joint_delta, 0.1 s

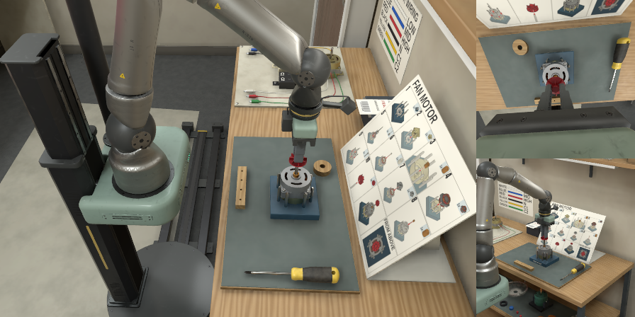R joints -40 11 -51 117 10 57 -17, 439 -50 177, -1 0 -100, 0 -100 0, 15. Torso joints 469. Base. Camera 342 -717 802, -5 72 -69, 100 5 -2

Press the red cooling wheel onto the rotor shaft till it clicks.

R500500500499500501500485 B500500500
